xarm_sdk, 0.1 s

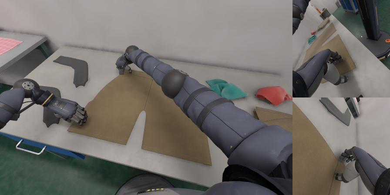R 778 -19 817, 26 -22 -94, 64 77 0, 52, tips 15 14 124, 21 80 126, 4 80 125, -12 81 122, -27 83 109. L 463 253 819, -2 -5 -100, 42 91 -6, 52, tips 15 -14 124, 21 -80 126, 4 -81 125, -12 -81 122, -27 -83 109. Base. Head -12 52. Camera 124 -15 1357, 60 -13 -79, -21 -98 0
right.set_servo_cartesian([778.1, -18.9, 817.3, -180.0, 20.0, 139.9])
right.set_gripper_position(456)
right.move_thumb(14.6, 13.7, 124.1)
right.move_index(21.0, 80.3, 125.6)
right.move_middle(4.0, 80.1, 125.1)
right.move_ring(-12.4, 81.1, 121.7)
right.move_little(-27.5, 82.9, 109.4)
left.set_servo_cartesian([463.1, 253.1, 818.6, -176.8, 0.1, 155.1])
left.set_gripper_position(458)
left.move_thumb(14.7, -13.5, 124.3)
left.move_index(20.9, -80.0, 125.5)
left.move_middle(4.1, -80.6, 125.3)
left.move_ring(-12.4, -81.0, 121.6)
left.move_little(-27.3, -82.8, 109.3)
base.move(0.0, 0.0, 0.0)
head.move(-12.0, 51.9)

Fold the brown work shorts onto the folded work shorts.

right.set_servo_cartesian([779.1, -20.0, 814.1, -179.9, 20.1, 139.9])
right.set_gripper_position(459)
right.move_thumb(14.7, 13.4, 124.1)
right.move_index(20.9, 79.9, 125.6)
right.move_middle(4.0, 80.0, 125.4)
right.move_ring(-12.5, 80.9, 121.7)
right.move_little(-27.4, 82.8, 109.4)
left.set_servo_cartesian([463.0, 252.3, 815.4, -176.8, 0.1, 155.1])
left.set_gripper_position(462)
left.move_thumb(15.0, -12.8, 124.4)
left.move_index(20.9, -80.2, 125.6)
left.move_middle(4.1, -80.8, 125.4)
left.move_ring(-12.5, -80.8, 121.6)
left.move_little(-27.1, -83.3, 109.3)
base.move(0.1, 0.0, 0.0)
head.move(-11.9, 51.9)
